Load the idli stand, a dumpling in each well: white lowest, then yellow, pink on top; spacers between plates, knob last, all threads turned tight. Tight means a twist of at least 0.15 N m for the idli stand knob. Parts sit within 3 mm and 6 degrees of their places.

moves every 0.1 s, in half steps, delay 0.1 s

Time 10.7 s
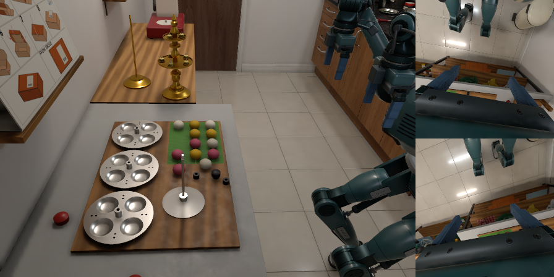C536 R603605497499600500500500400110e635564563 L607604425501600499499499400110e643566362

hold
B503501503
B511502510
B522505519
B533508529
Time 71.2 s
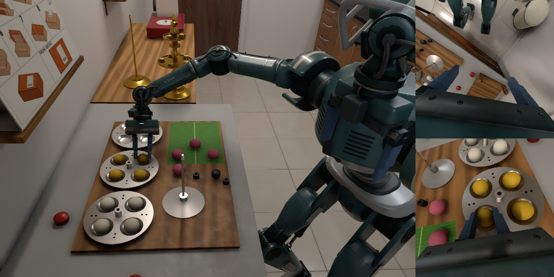C536 R445673461505573432400500493035e510608519 L563589361501600500545499411110e624551321

hold
hold
R501498501
R503486500
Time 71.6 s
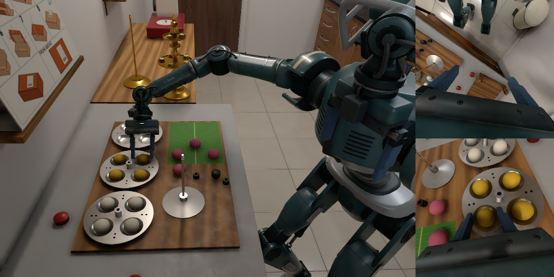C536 R445673461505573432400500493052e510608520 L563589361501600500545499411110e624551321

R508472503500504500500
R529466512500512500500
R554470519500522500500
R571482522500528500500
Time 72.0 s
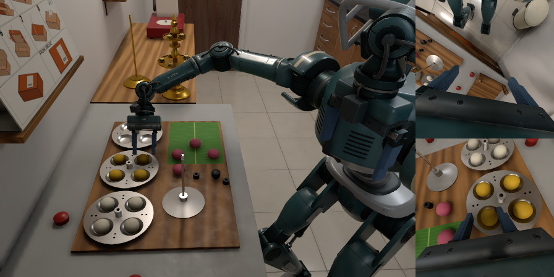C536 R450667462500573432400500500052e518604530 L563589361501600500545499411110e624551321

R576498526500530500500
R578506524500530500500
R575504521500528500500
R560502516499522499500
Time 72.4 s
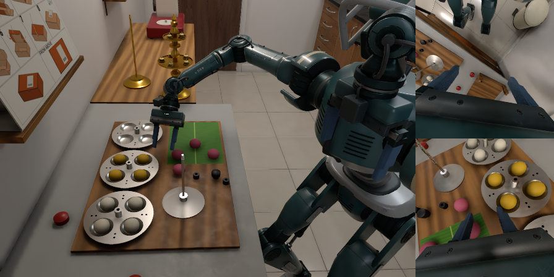C536 R467667468484573434403499523052e538606546 L563589361501600500545499411110e624551321

R538502509499514499500
R517502504
hold
hold
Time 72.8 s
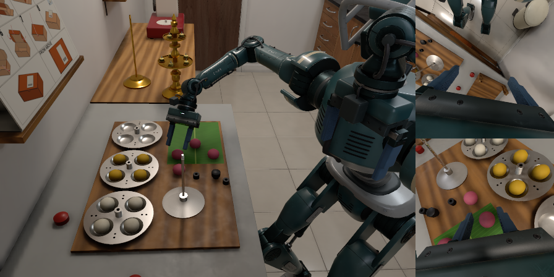C536 R474667470478573435405499532052e543608550 L563589361501600500545499411110e624551321

R501516501
R501530501
R500534500
R500530500
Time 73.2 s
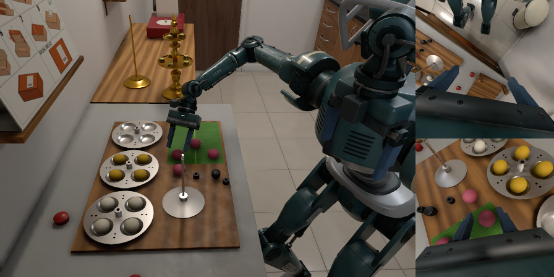C536 R474671470478573435405500531052e542607549 L563589361501600500545499411110e624551321

R500518500
hold
hold
R501500499501500499482
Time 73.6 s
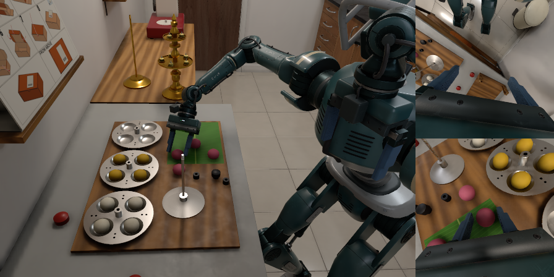C536 R474675470478573435405500531052e541607548 L563589361501600500545499411110e624551321

hold
R500500500
hold
R500496500
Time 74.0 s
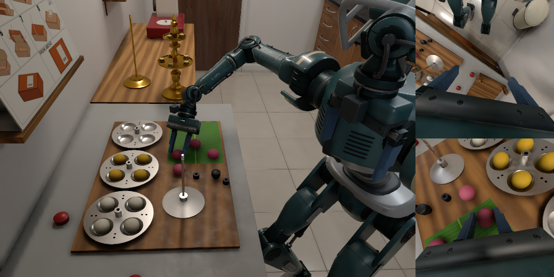C536 R474675470479574436405500531038e541607548 L563589361501600500545499411110e624551321

R497482503500502500500
R488466508499504501500
R463462528499510501500
R436468549500518500500
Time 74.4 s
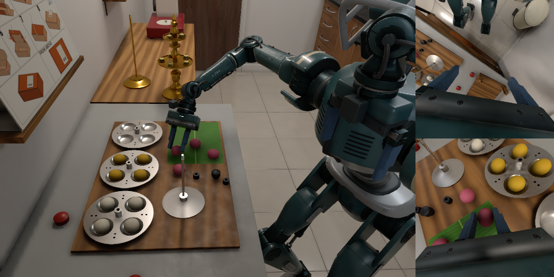C536 R470669473476573436406500535035e542607549 L564589361501600500545499411110e624551321

R420480561500522500500
R413488564500524500500
R413494567500526500500
R413494567501526501500
